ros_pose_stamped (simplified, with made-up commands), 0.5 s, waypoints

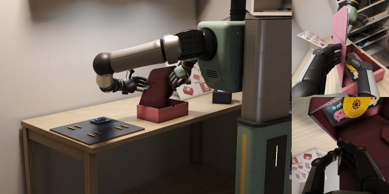R 595 -97 161, 63 4 -77, 9 99 12, 0, tips 0 -8 144, 23 1 145, 0 7 147, -23 3 145. L 603 78 181, -3 -99 -11, -91 7 -42, 1, tips 0 15 144, 23 -5 146, 0 -4 144, -23 -3 145. Base. Camera -1130 1235 563, 81 -54 -21, -55 -83 -1
right_pose: {position: {x: 0.5948, y: -0.0970, z: 0.1605}, orientation: {x: 0.062, y: 0.939, z: 0.044, w: 0.334}}
right_gripper: {position: 0.0000}
right_thumb: {thumb_x: 0.0000, thumb_y: -0.0085, thumb_z: 0.1441}
right_index: {index_x: 0.0230, index_y: 0.0006, index_z: 0.1445}
right_middle: {middle_x: 0.0000, middle_y: 0.0074, middle_z: 0.1465}
right_ring: {ring_x: -0.0230, ring_y: 0.0028, ring_z: 0.1451}
left_pose: {position: {x: 0.6028, y: 0.0778, z: 0.1814}, orientation: {x: 0.392, y: -0.632, z: 0.557, w: 0.369}}
left_gripper: {position: 0.0010}
left_thumb: {thumb_x: 0.0000, thumb_y: 0.0147, thumb_z: 0.1438}
left_index: {index_x: 0.0230, index_y: -0.0047, index_z: 0.1456}
left_middle: {middle_x: 0.0000, middle_y: -0.0039, middle_z: 0.1442}
left_ring: {ring_x: -0.0230, ring_y: -0.0033, ring_z: 0.1454}
base: {forward: 0.0000, left: 0.0000, turn_left: 0.000}

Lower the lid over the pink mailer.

right_pose: {position: {x: 0.5770, y: -0.1009, z: 0.1336}, orientation: {x: 0.062, y: 0.888, z: 0.075, w: 0.449}}
right_thumb: {thumb_x: 0.0000, thumb_y: 0.0005, thumb_z: 0.1401}
right_index: {index_x: 0.0230, index_y: 0.0046, index_z: 0.1464}
right_middle: {middle_x: 0.0000, middle_y: -0.0029, middle_z: 0.1416}
right_ring: {ring_x: -0.0230, ring_y: -0.0032, ring_z: 0.1421}
left_pose: {position: {x: 0.5799, y: 0.0734, z: 0.1672}, orientation: {x: 0.326, y: -0.687, z: 0.587, w: 0.277}}
left_gripper: {position: 0.0000}
left_thumb: {thumb_x: 0.0000, thumb_y: -0.0133, thumb_z: 0.1278}
left_index: {index_x: 0.0230, index_y: 0.0103, index_z: 0.1386}
left_middle: {middle_x: 0.0000, middle_y: 0.0091, middle_z: 0.1372}
left_ring: {ring_x: -0.0230, ring_y: 0.0108, ring_z: 0.1383}
base: {forward: 0.0001, left: 0.0001, turn_left: 0.000}
